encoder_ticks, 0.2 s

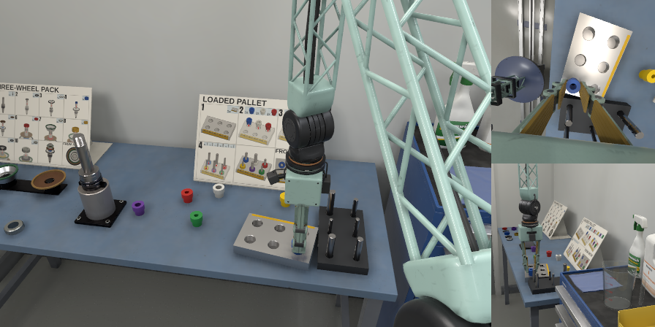R joints 70 46 133 -13 2 -57, 218 -519 76, -1 0 -100, 0 -100 0, 36. Torso joints 232. Base. Camera 216 219 816, 16 -81 -56, -98 -17 -2
2843,2567,3559,1903,2068,1397,36,232,0,0,2048

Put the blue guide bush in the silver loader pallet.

2843,2574,3559,1856,2061,1444,29,232,0,0,2048
